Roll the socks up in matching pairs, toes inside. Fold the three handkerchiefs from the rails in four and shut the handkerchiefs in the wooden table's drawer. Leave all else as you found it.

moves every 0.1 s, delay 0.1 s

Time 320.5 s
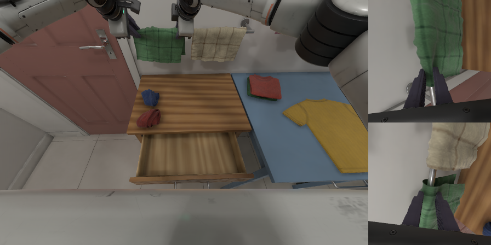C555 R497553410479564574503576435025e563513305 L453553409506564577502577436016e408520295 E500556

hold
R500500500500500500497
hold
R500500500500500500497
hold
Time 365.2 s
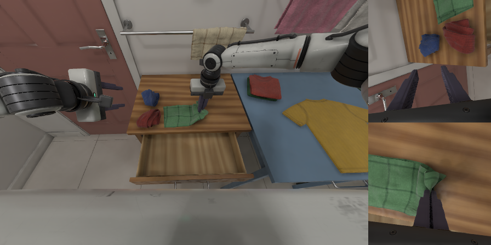C555 R525613349494600505600505508002e586522304 L444580337504570571502571430051e374527256 E500556

R499493500
hold
R500500500
hold
hold
R498496500
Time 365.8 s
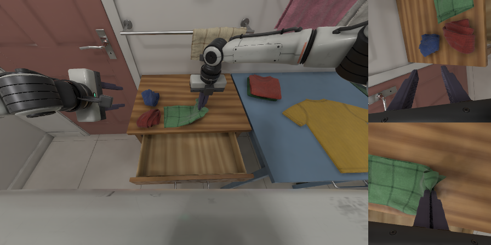C555 R525609349494600505600505508002e587520303 L444580337504570571502571430051e374527256 E500556

R496490500499501499500e495492500
R494486499e492490501
R493484499499501499500
R492484499498501499500
R492483500499501499500
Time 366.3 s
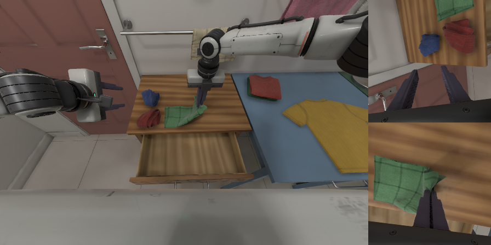C555 R522603349496600504600504507002e584517304 L444580337504570571502571430051e374527256 E500556

R493483499499501498500
R493483499499501498500
R493484500498501499500
R493484499498501499500
R493486499499501499500
